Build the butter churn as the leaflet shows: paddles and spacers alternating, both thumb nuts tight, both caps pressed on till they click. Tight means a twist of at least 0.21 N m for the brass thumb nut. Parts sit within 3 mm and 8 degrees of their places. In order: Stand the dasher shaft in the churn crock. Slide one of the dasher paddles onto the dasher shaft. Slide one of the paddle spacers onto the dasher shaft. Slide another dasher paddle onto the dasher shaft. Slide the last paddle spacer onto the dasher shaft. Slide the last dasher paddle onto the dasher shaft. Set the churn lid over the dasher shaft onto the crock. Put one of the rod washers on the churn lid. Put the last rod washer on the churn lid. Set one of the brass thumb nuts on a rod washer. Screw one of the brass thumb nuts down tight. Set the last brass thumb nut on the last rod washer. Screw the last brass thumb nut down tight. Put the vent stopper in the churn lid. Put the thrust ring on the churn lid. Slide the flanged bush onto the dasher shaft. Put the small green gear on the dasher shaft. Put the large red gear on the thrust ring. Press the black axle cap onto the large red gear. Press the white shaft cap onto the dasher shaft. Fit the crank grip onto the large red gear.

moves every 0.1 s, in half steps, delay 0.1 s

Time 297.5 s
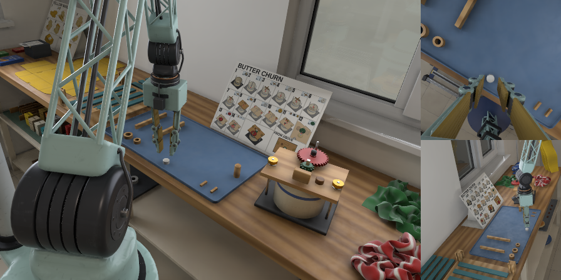C532 R472661493500600500596500473035e466468448

hold
hold
hold
R500516500
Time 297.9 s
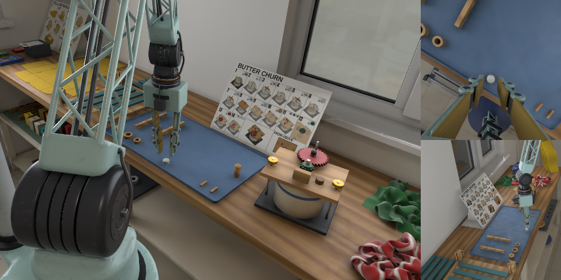C532 R472661493500600500596500473035e467468448

R500530500
R500534500
R500528498
R500520500
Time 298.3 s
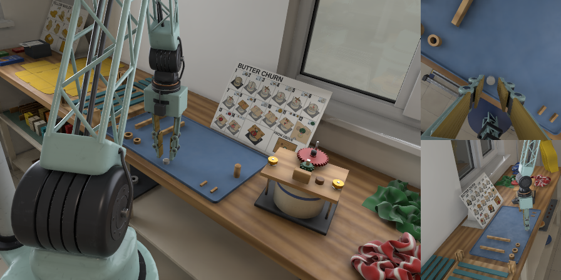C532 R472666493500600499596500473035e467471453

R500518500
R500514500
R500512500
hold
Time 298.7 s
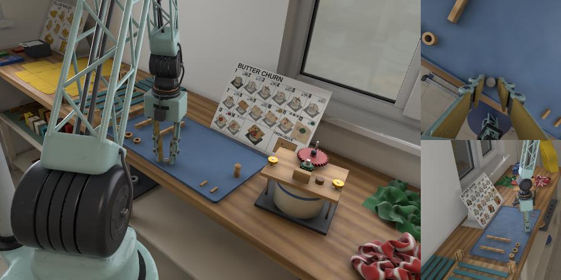C532 R472671493500600500596500473035e468474456

hold
R500500500500502500465
hold
hold
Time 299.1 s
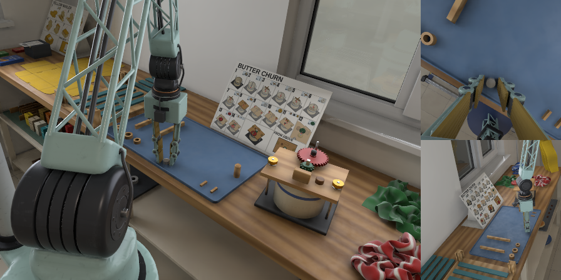C532 R472671493500600500596500473030e468474457

hold
hold
hold
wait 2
R506478497
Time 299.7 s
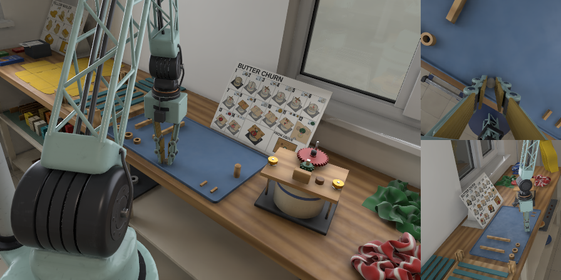C532 R472671493500600500596500473021e468474456

R516456494500498500500
R541438484
R564436473500498500500
R581440466498496500500
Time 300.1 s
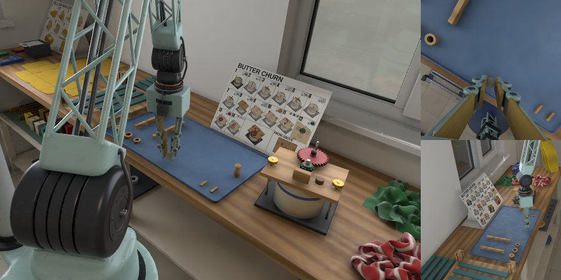C532 R478661491500600501596500474021e472466445

R589448463
R593456462498496498500
R594456460498496496500
R594454460498496496500
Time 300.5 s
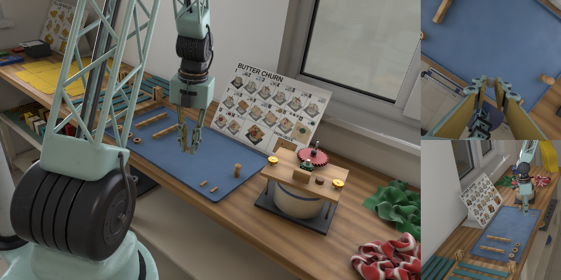C532 R497650483498600501597502477021e484458431

R595456462498496496500
R595456462496496496500
R595456462496496496500
R594456460496494496500
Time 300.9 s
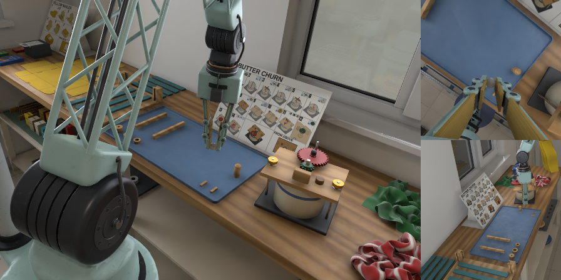C532 R515641476498600502598502480021e491454422

R594456460497494494500
R595456462497496494500
R595458462498496496500
R597460462498496496500
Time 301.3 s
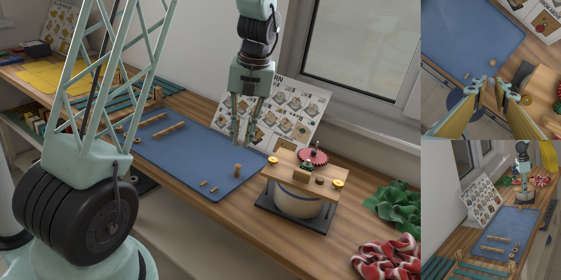C532 R537630467499600502599502484021e499450408

R597460462498496496500
R596460460496496496500
R596464460496496496500
R595466462496496496500
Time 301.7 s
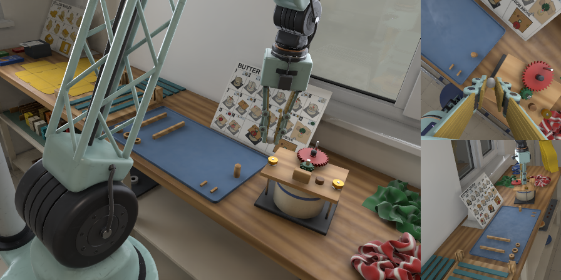C532 R558621459498600501599502487021e506449399

R591470463498496496500
R579484468
R564498475
R541512486
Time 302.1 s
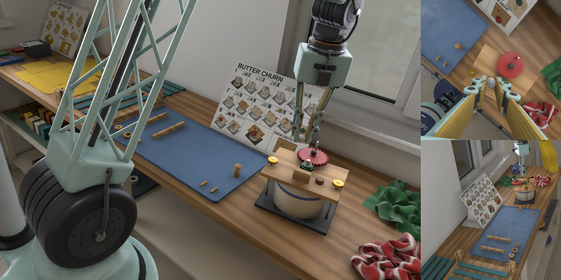C532 R576616451498600501599502489021e513450395

R521518492
R508516499
hold
hold
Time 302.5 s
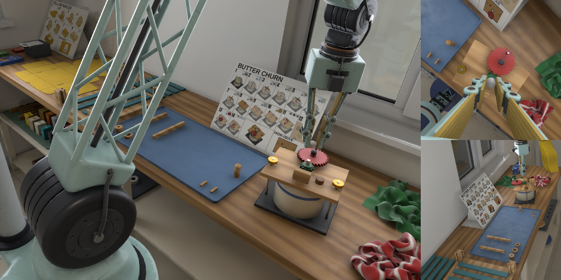C532 R580619450499600500599501489021e515452397

hold
hold
R499516492
R499530486
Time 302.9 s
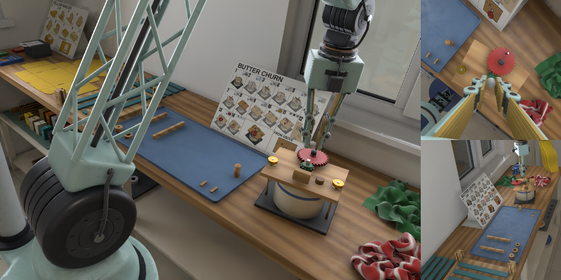C532 R580619450500600500599500489021e515452397

R501538490
R500534496
R500528498
R500520498
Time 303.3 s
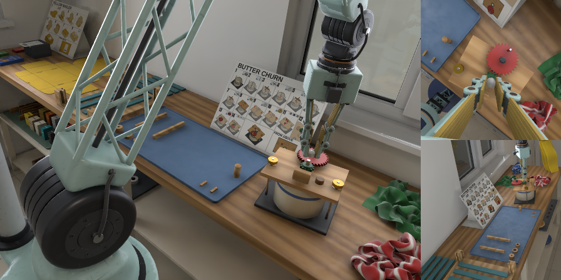C532 R580627448499600500599501489021e519455399

R500514500
R500512500
R500508500
hold
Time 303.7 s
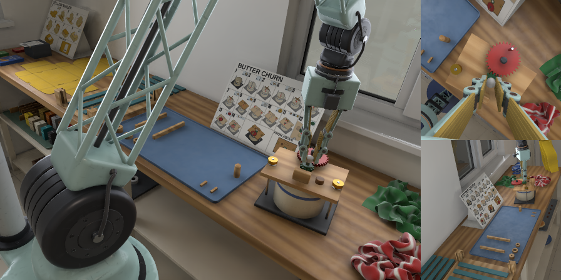C532 R580630448500600500599500489021e520456400

hold
R500504500
R500510500
R500512502
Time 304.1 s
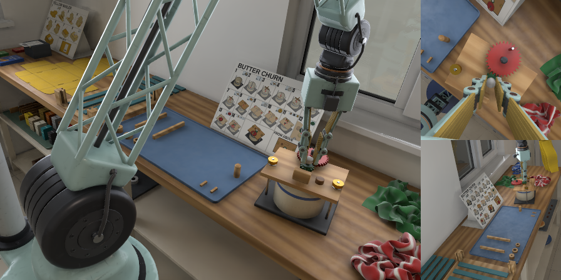C532 R580631448500600500599500489021e521456400

R500510500
R500510500
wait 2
R500506500
R500502500498500500512
R500500500
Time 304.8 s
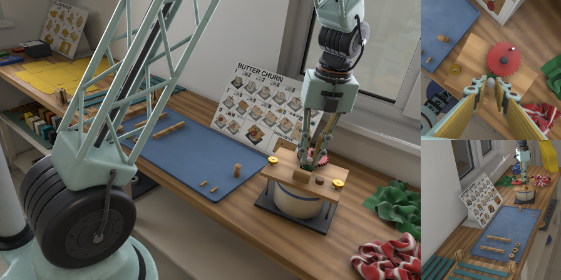C532 R580631448500600500599500489021e521456401

hold
hold
hold
hold
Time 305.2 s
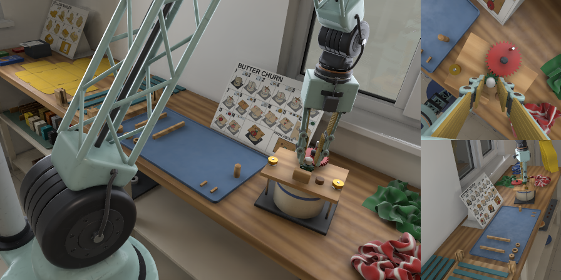C532 R580631448500600499599500489033e521456401

R500478500
R496456502
R477440514
R457446531
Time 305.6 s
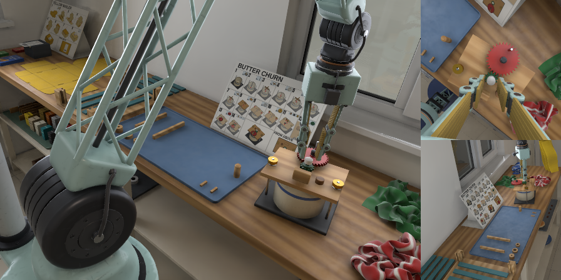C532 R578623449500600500599500489033e516453398

R434476545500498500500
R419508552
R416530559
R416534559
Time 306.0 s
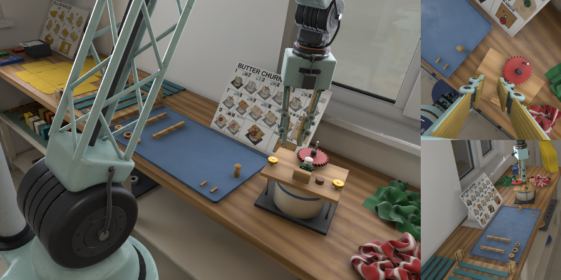C532 R562622460501600499599499490033e507451403

R417540557
R419546556
R423556552
R430566547
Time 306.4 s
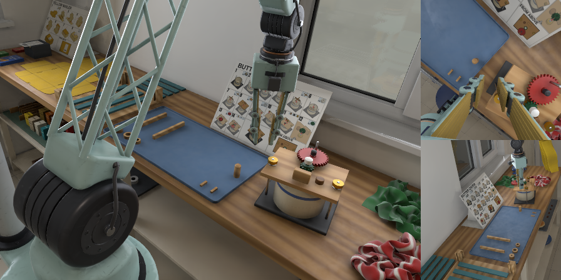C532 R547630470501600499599498490033e503453411

R444576540
R455582531
R470576519
R483564512
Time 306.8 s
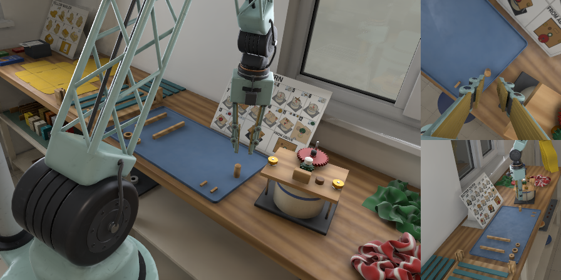C532 R536647478501600498599499490033e503460425

R492546505
R496532500
R498516498
hold
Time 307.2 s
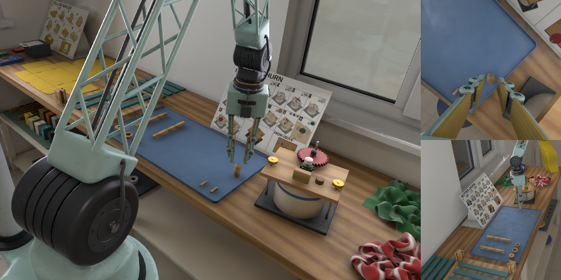C532 R534656479500600499599500490033e506466433

hold
hold
hold
R500514500
R502530502
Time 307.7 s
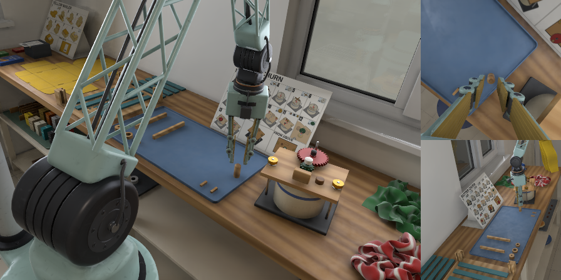C532 R534656479500600500599500490033e507467434

R502536502
R500528500
R500520500
R500516500
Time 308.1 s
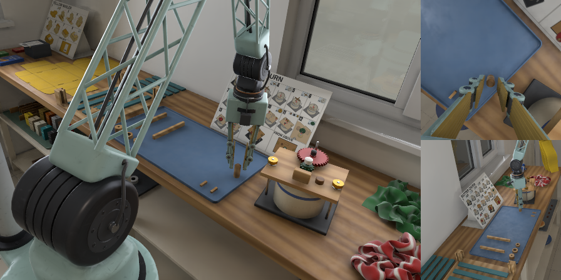C532 R534663479500600500599500490033e509471438

R500514500
R500512500
hold
hold
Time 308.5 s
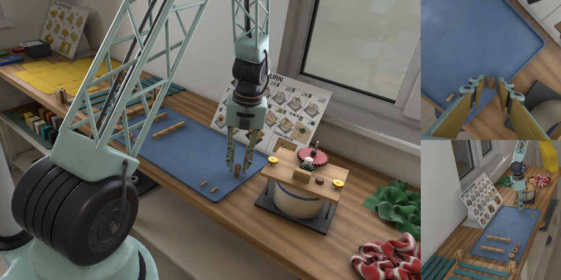C532 R534666479500600500599500490033e510473440

R500500500500498500467
hold
hold
hold
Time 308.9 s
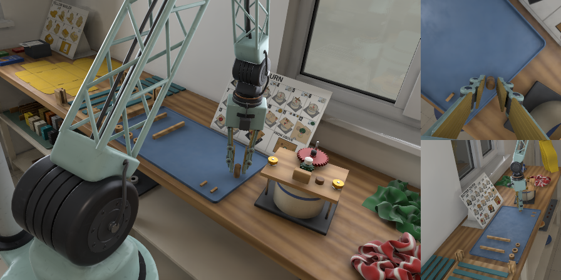C532 R534666479500600500600500491021e510473440

hold
hold
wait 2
R502478500
R504456500
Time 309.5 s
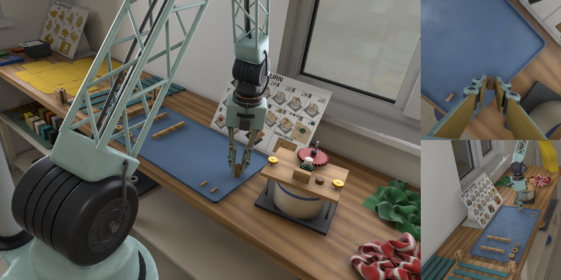C532 R534666479500600500600500491020e510473440

R512430497
R522416496
R529404493
R538404494
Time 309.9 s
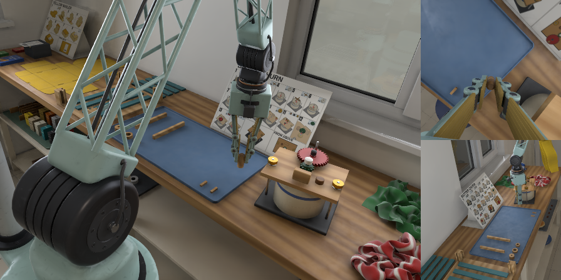C532 R537649478500600500600500491020e505461426

R548410493498502500500
R557416490
R567424487
R577430488
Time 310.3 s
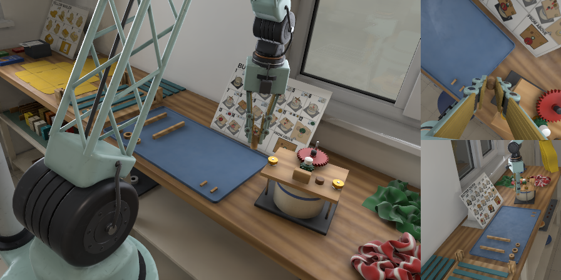C532 R548630477500600501599500490020e504455414

R583440488
R589446485
R593452485
R593454485
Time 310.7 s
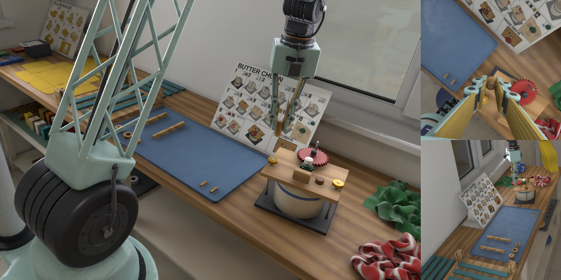C532 R566617474499600501599501490020e509454407

R589458485
R585462485
R575476488
R561492490
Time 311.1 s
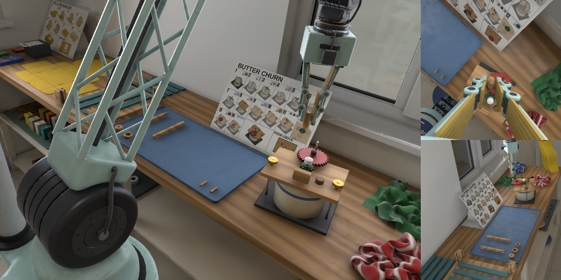C532 R584607471499600501599501490020e516455405

R540510494
R520516496
R508514499
hold
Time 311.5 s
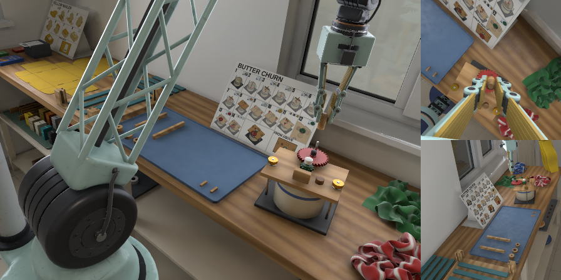C532 R591609470499600500599501490020e519457406

hold
hold
hold
R500516498
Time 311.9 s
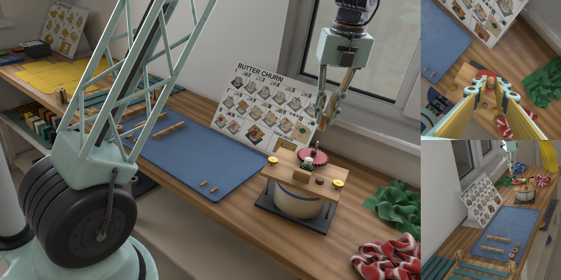C532 R591609470500600500599500490020e519457405

R499532494
R502540496
R500534496
R500526500
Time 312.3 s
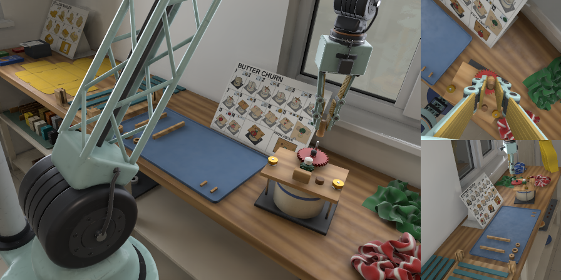C532 R592616469500600500599500490020e522459408

R500520500
R500514500
R500512500
R500508500
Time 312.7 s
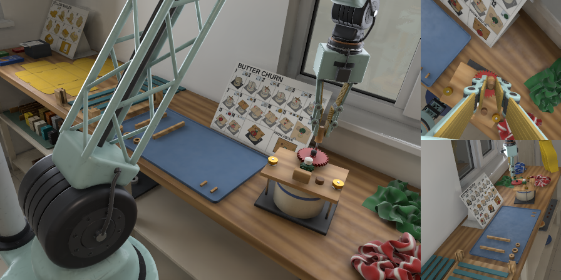C532 R592620469500600500599500490020e523461409

hold
hold
R500514500
R500528500
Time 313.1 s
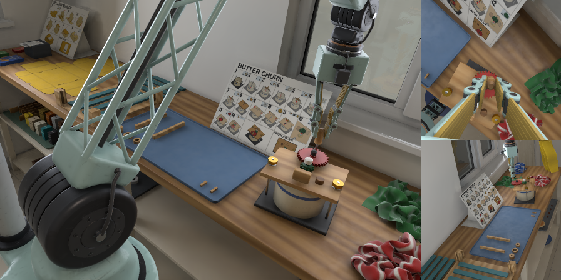C532 R592621469500600500599500490020e524461409

R500534500
R500526500
R500518500
R500512500
